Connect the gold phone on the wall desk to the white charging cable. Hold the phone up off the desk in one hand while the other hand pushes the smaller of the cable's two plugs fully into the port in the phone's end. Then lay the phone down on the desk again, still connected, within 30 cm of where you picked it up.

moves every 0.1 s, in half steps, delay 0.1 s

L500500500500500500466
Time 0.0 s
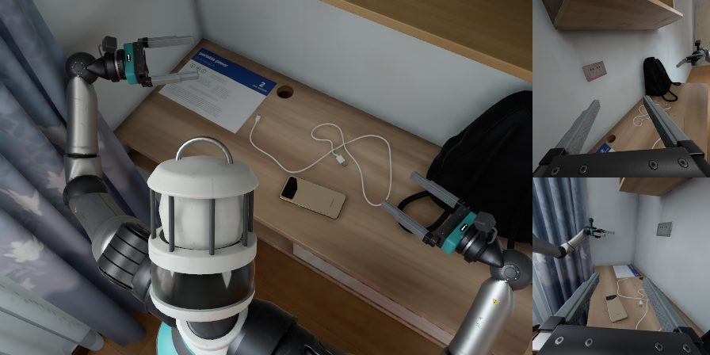C560 R553702359431506572573506568080e563736268 L453686433599507515514516402080e391720368

R494510505497498495500 L504510503498496501500
R482522513491496486500 L510524506495490503500
R471536518485494478500 L514540511492482506500
R465546523481494474500 L519552513490478507500
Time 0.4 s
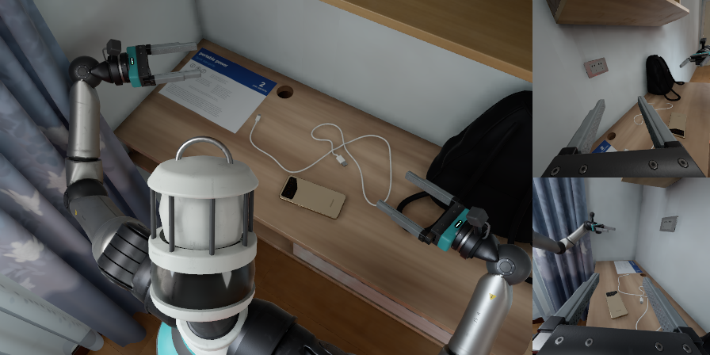C560 R549706362430517570571503570080e565734270 L455691434597510522520513403051e390723366

R462550527480492472500 L522556514490474507500
R462550527479492470500 L520560515488474508500
R462552527478492468500 L520562515488472508500
R461552525478492468500 L523564516488472508500
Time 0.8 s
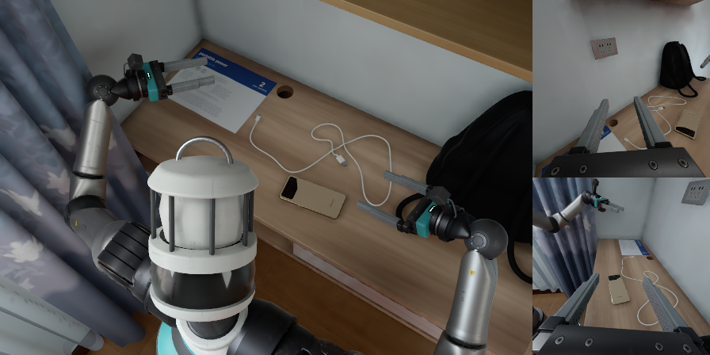C560 R541717368433542561567499574080e568730276 L460704437590518539538507408046e389729359

R462550527478492468500 L523564516487472510500
R464550526479492470500 L520562515487474510500
R464550526479492470500 L519562513488474508500
R464550526479492470500 L519562513488472508500
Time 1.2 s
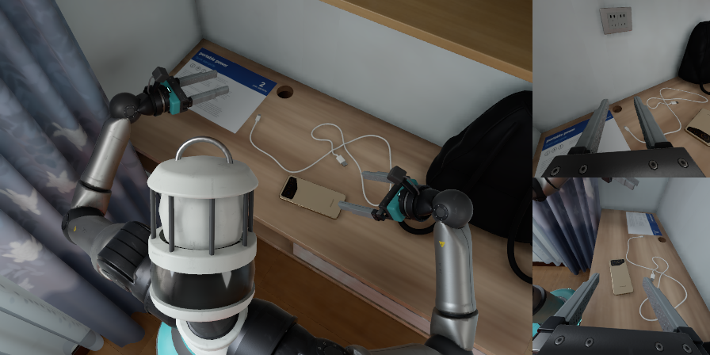C560 R533728373442566549562497578080e569726287 L464717441579528554556502417046e388731355

R466548525479492470500 L519562513488472508500e523528493
R465548523478492468500 L519562513488474508500e551548496
R465548523480490467500 L519562513488474508500e584570491
R466546525481490469500 L519564513489472510500e613578486
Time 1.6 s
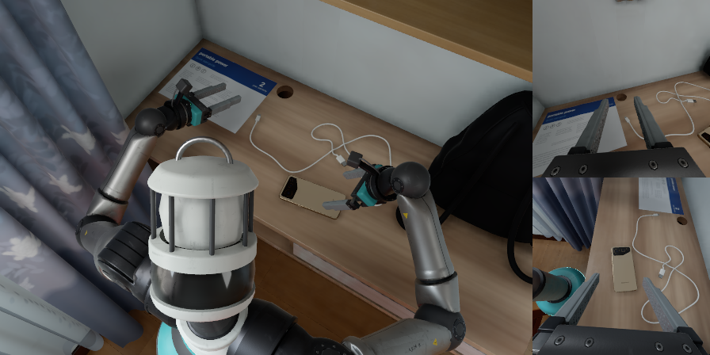C560 R526737378455582535557496582080e567723297 L468729443568536564569499428046e394737354

R467546524479492470500 L519564511487472510500e620568483
R466546525478492468500 L520564510486472509500e618552482
R466544525479492470500 L517560512488474508500e606536481
R467542524480492472500e458466564 L516558510489474510500e598524478
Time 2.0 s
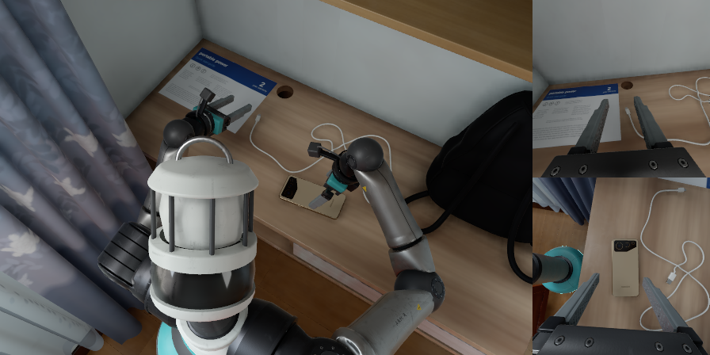C560 R518747384474595519550496586080e559719313 L473742446551546573582498443046e418751350

R469540524483492473500 L515552508489476510500e585516479
R472536520483494475500 L514546507492480506500e574510483
R475530517485494478500e451478546 L511540504492484506500e563506483
R481522516489494481500e462470536 L511532504494486505500e555500485
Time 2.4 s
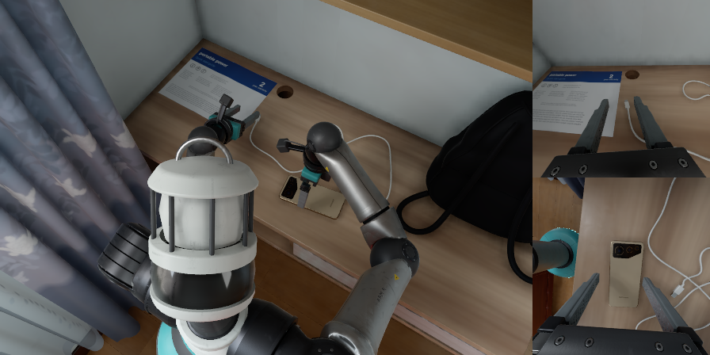C560 R512756389493600504546499589080e549713326 L476753447536553576590499457046e436755346

R489514510494496487500e475476523 L508522503495490504500e538498491
L503510501
R498502501 L500502500500498500500
hold
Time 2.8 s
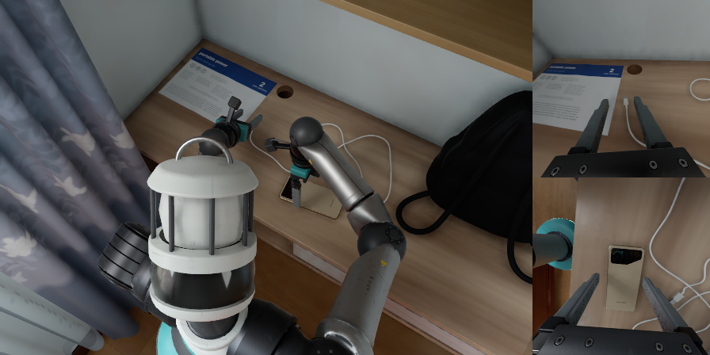C560 R510758390501600500543500590080e543709332 L477757448531556577593500463046e445755344

L500500500500500500478
R511508499 L507510506500498500500
R528522498 L518526514500494500500e537496494
R533532495498498501500 L522536518500494500500e553492490
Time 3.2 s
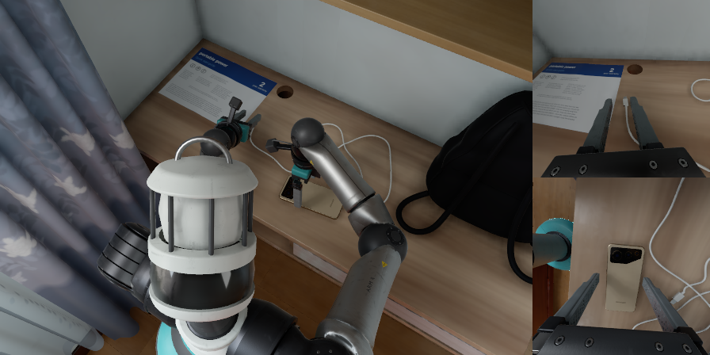C560 R513761390500600500543500590080e544710330 L479759449529556577594500465024e448754343

R526534494 L518536518e546492494
R517528494 L510532515500498500500e531492496
R514524496 L505524511e521494499
R508514498 L503514505e513496498
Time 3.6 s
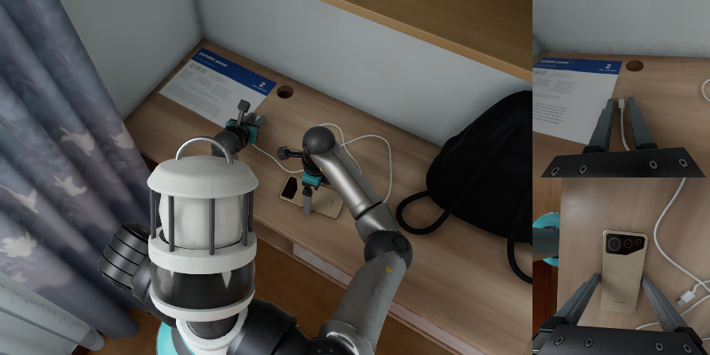C560 R517767389500600500543500591080e546712328 L481766453528556578594500467024e456753342

R504506498
L501506502
hold
R504506498500500500460 L501506502498500501476
R504504498498500501460 L499504503
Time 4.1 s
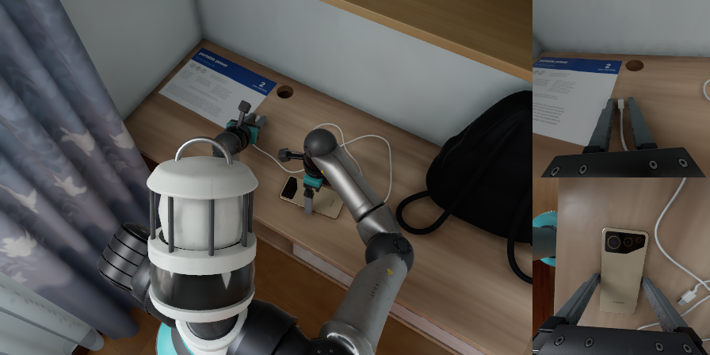C560 R517767389500600501542499591079e547713327 L481766453528556578594500467024e456753342

R501500497497502499460 L498502501e511498499
R499498498497502499490 L497500499e512498497
R501500497498500501490 Le506498499
R500500500498500501490
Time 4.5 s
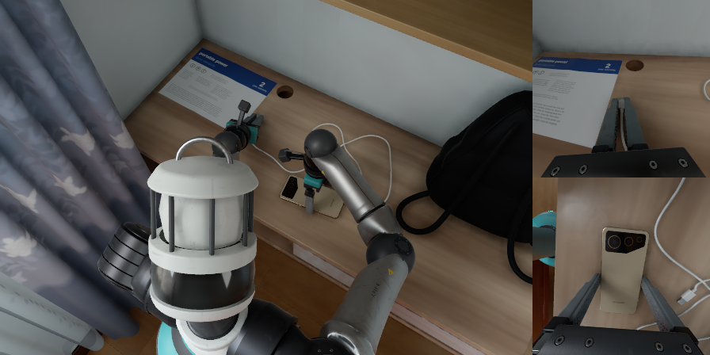C560 R518767389500600501542499591074e547713327 L481766453528556578594500466010e458752342

hold
hold
hold
hold
R500472500499504498500 L500488500
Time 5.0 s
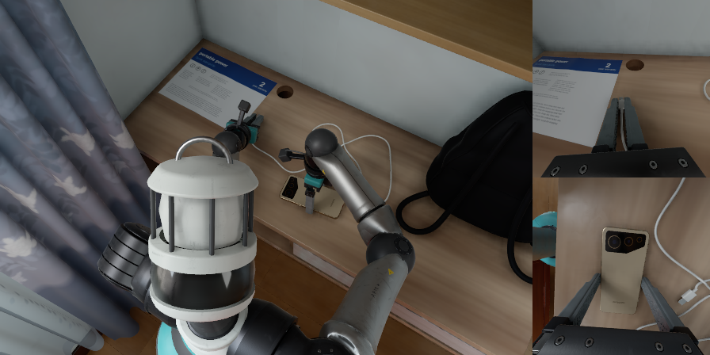C560 R518767389500600501542500591074e547713328 L481766453528556578594500467010e458752342

R500450500499510498500 L500476500
R496454502500520500500 L500466496500504500500
R496474502500530500500 L501464488500508500500
R496486502500534500500 L501472479500512500500
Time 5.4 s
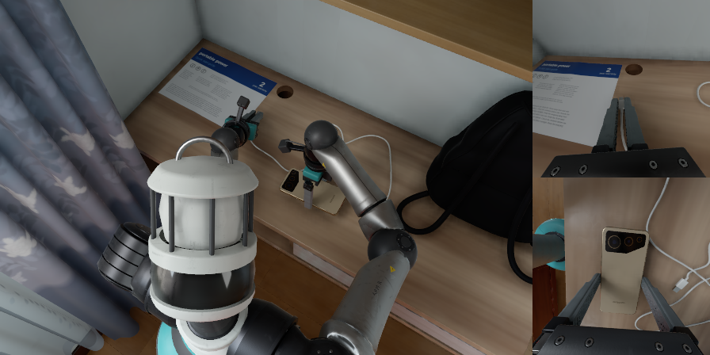C560 R517759389500600500552500585074e547710329 L481761452529557577594500465010e458752343

R496492502500536500500 L502482472500516500500
R496494502500536500500 L501490469500518500500e488508488
R496494502500536500500 L502492466500518500500e499506485
R496494502500538500500e502488504 L502492466500520500500e496506486
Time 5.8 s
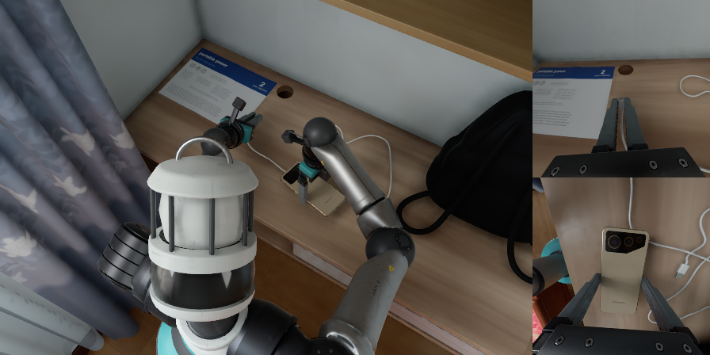C560 R516758390500600500573500568074e547709329 L481757446538556574589500454010e456753342

R496494502500536500500 L502494466500520500500e484508490
R496492502499536498500 L500494467499518498500
R494494501500536500500 L500494467499518498500
R495494503502536499500 L500494467500518500500
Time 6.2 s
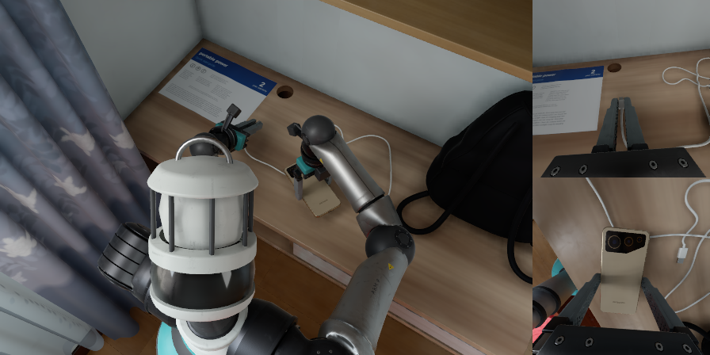C560 R515756390500600500591500542074e546708330 L481755437549556567581500441010e453755339

R496494502500536500500e501492502 L502494466500520500500
R496492502499538498500 L502494466500520500500
R497492504499536498500e499490503 L500492467500518500500
R496494502500536500500e499494503 L499494465500518500500
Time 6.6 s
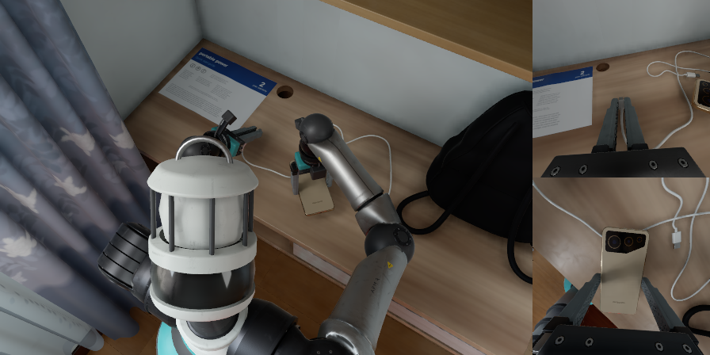C560 R515755390500600500599500516074e546707331 L482754430558556559572500430010e448756337

R496494502500536500500 L499494465500518500500
R496494502500536500500 L502494466500520500500
R496494502500536500500e501494502 L502494466498520501500
R496492502500536500500e504486503 L499492465497518499500
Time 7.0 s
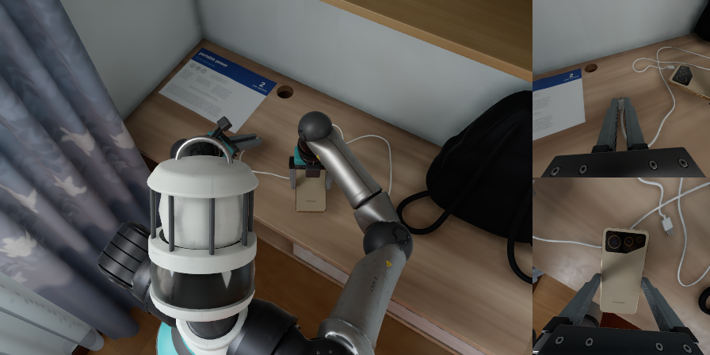C560 R514754391500600500600500492074e545706331 L482753424564556552562501422010e445757336

R496492502500536500500e502488504 L499492465499518498500e466504498
R496492502499538498500 L499492465500520500500e463502498
R496494502499536498500 L499494465500520500500e475502499
R496494502500536500500 L500492467500518500500e482502500
